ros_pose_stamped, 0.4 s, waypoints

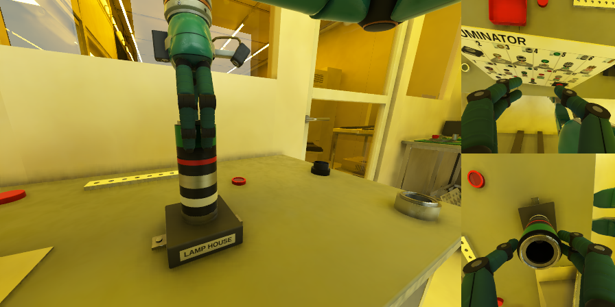R 428 -84 168, 0 -1 -100, -99 13 0, 61, tips 0 -40 146, 12 38 147, -12 38 147. L 359 330 305, 24 0 -97, 0 -100 0, 51, tips 0 35 145, 12 -33 146, -12 -34 146. Base. Camera 191 -38 194, 89 -39 -22, -40 -91 0
right_pose: {position: {x: 0.4283, y: -0.0839, z: 0.1678}, orientation: {x: 0.661, y: -0.750, z: 0.002, w: 0.003}}
right_gripper: {position: 0.0611}
right_thumb: {thumb_x: 0.0000, thumb_y: -0.0399, thumb_z: 0.1455}
right_index: {index_x: 0.0115, index_y: 0.0383, index_z: 0.1467}
right_middle: {middle_x: -0.0115, middle_y: 0.0383, middle_z: 0.1470}
left_pose: {position: {x: 0.3590, y: 0.3303, z: 0.3053}, orientation: {x: 0.993, y: -0.001, z: 0.119, w: 0.000}}
left_gripper: {position: 0.0514}
left_thumb: {thumb_x: 0.0000, thumb_y: 0.0348, thumb_z: 0.1451}
left_index: {index_x: 0.0115, index_y: -0.0333, index_z: 0.1462}
left_middle: {middle_x: -0.0115, middle_y: -0.0341, middle_z: 0.1464}
base: {forward: 0.0000, left: 0.0000, turn_left: 0.000}

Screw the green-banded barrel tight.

right_pose: {position: {x: 0.4276, y: -0.0835, z: 0.1681}, orientation: {x: 0.674, y: -0.739, z: 0.002, w: 0.002}}
right_gripper: {position: 0.0613}
right_thumb: {thumb_x: 0.0000, thumb_y: -0.0402, thumb_z: 0.1455}
right_index: {index_x: 0.0115, index_y: 0.0386, index_z: 0.1467}
right_middle: {middle_x: -0.0115, middle_y: 0.0381, middle_z: 0.1470}
left_gripper: {position: 0.0523}
left_thumb: {thumb_x: 0.0000, thumb_y: 0.0351, thumb_z: 0.1451}
left_index: {index_x: 0.0115, index_y: -0.0336, index_z: 0.1462}
left_middle: {middle_x: -0.0115, middle_y: -0.0349, middle_z: 0.1464}
base: {forward: 0.0001, left: -0.0001, turn_left: 0.000}
